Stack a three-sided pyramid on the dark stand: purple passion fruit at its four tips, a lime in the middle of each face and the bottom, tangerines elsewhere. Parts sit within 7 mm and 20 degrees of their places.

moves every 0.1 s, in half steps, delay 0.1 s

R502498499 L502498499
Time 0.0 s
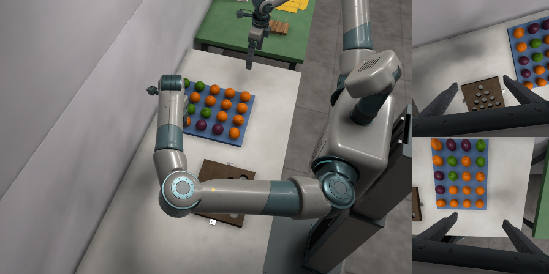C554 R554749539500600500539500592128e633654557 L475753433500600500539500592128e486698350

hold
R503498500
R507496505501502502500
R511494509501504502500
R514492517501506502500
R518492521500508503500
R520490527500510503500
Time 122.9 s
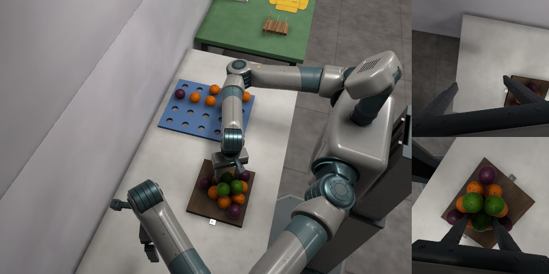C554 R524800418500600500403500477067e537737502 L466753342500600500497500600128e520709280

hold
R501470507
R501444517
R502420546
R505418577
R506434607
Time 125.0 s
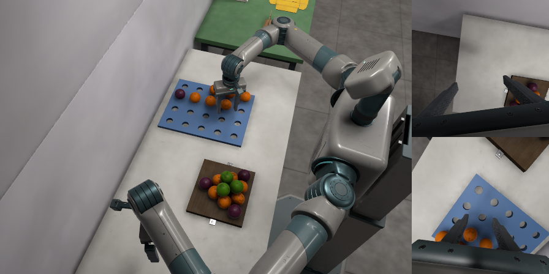C554 R526793504499600499403499477067e585730564 L466753342500600500497500600128e520709280

R506534620
R506534597
R505524561
hold
hold
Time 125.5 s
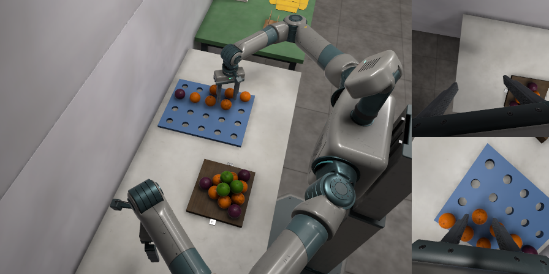C554 R527800524499600499403499477067e599732570 L466753342500600500497500600128e520709280

R501500502
hold
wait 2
R503530500
R503560500502500499497
R503574500
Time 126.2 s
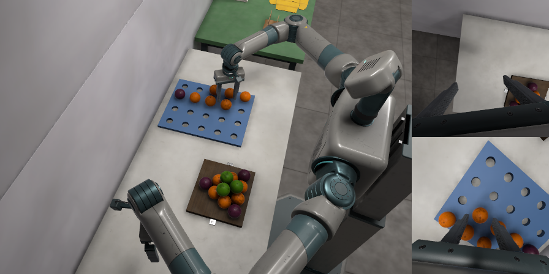C554 R527800525499600500403499477067e600732570 L466753342500600500497500600128e520709280

R503562500502500499497
R501534502
R503516500500500500497
hold
R503500500498500501497
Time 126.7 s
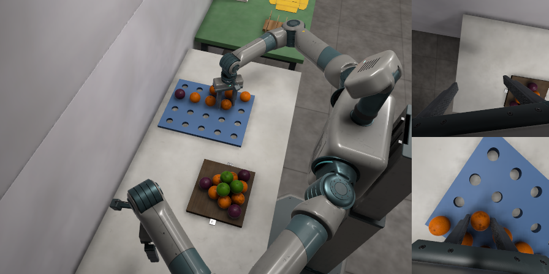C554 R527812525500600500403500477058e599738569 L466753342500600500497500600128e520709280

hold
R503498500500500500497
hold
hold
R500498500500500500497
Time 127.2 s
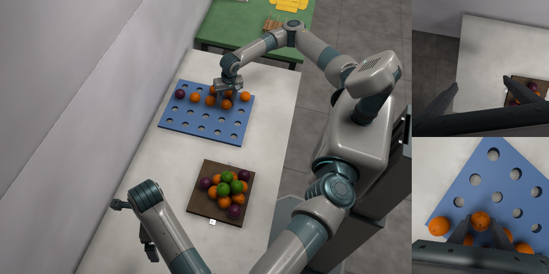C554 R527812525500600500403500477053e600738569 L466753342500600500497500600128e520709280

hold
hold
R503498500
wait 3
R503476485
R503452466
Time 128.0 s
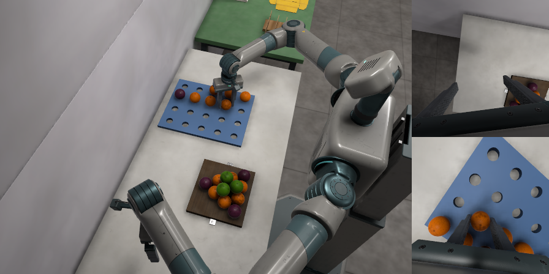C554 R527812525500600500403500477052e599738569 L466753342500600500497500600128e520709280

R502434431e458474488
R503432401e441474479
R504438377
R504444368
R506450364
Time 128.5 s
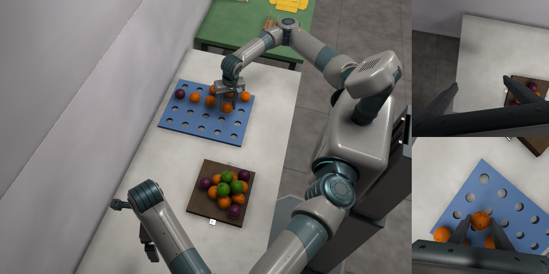C554 R527800508500600500403500477052e592734567 L466753342500600500497500600128e520709280

R506454364
R506458364
R506460364498498501500
R505460363
R506462361
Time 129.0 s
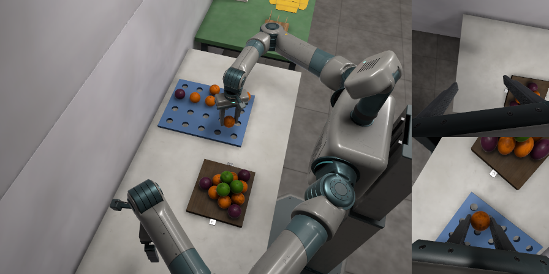C554 R528791481500600501403500476052e572732555 L466753342500600500497500600128e520709280

R506462361
R507464361e404478395
R507466361
R506470361
R505472360
